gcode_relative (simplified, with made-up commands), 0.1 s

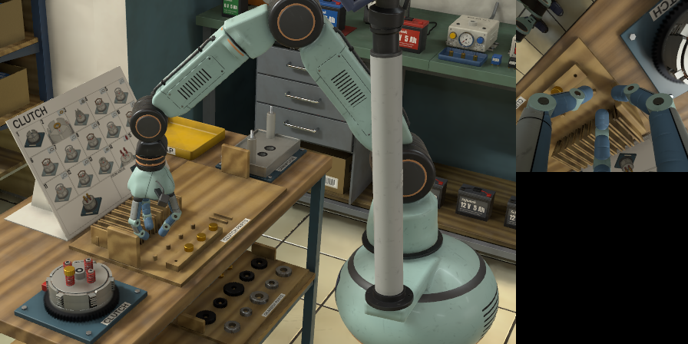R 427 236 116, 0 0 -100, 94 35 1, 27, tips 0 -21 147, 19 10 146, -19 11 146. Base. Camera -476 1502 1049, 41 -79 -46, -88 -47 3

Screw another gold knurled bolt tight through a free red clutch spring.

G91 G1 X-6.7 Y-20.1 Z-6.9 A0.0 B-0.2 C8.3 S26.7
